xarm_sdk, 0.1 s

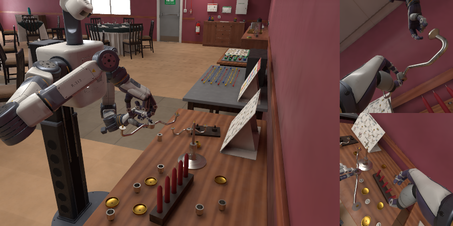R 471 -229 395, -6 8 -99, 92 40 -2, 49, tips 15 15 124, 23 78 125, 6 80 125, -10 40 67, -21 39 59. L 428 -51 268, 97 -11 -24, -23 2 -97, 7, tips 16 -31 125, 17 -61 125, 7 -45 63, -10 -43 56, -22 -42 51. Base. Camera 842 -1004 769, -29 87 -40, 95 32 2
right.set_servo_cartesian([471.4, -229.3, 395.4, -178.8, -5.6, 113.3])
right.set_gripper_position(432)
right.move_thumb(15.2, 15.2, 124.5)
right.move_index(23.5, 77.9, 125.4)
right.move_middle(5.8, 80.2, 125.4)
right.move_ring(-9.5, 40.5, 66.6)
right.move_little(-21.3, 39.2, 59.4)
left.set_servo_cartesian([427.8, -50.9, 268.2, -103.6, -0.4, -96.6])
left.set_gripper_position(65)
left.move_thumb(16.3, -30.5, 124.8)
left.move_index(16.8, -61.0, 125.4)
left.move_middle(6.5, -44.8, 62.7)
left.move_ring(-10.0, -43.4, 55.7)
left.move_little(-22.2, -42.2, 51.0)
base.move(0.0, 0.0, 0.0)

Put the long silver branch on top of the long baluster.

right.set_servo_cartesian([471.3, -213.9, 394.4, -179.8, -7.2, 123.0])
right.set_gripper_position(401)
right.move_thumb(15.1, 16.8, 124.5)
right.move_index(23.5, 76.7, 125.4)
right.move_middle(5.8, 78.2, 125.4)
right.move_ring(-9.5, 40.5, 65.6)
right.move_little(-21.6, 39.1, 59.3)
left.set_servo_cartesian([427.4, -50.8, 268.9, -103.5, -0.4, -96.6])
left.set_gripper_position(0)
left.move_thumb(20.1, -61.1, 112.6)
left.move_index(20.3, -33.6, 113.5)
left.move_middle(6.6, -44.8, 62.6)
left.move_ring(-10.2, -43.6, 55.4)
left.move_little(-21.8, -42.3, 51.2)
base.move(0.0, -0.1, 0.0)
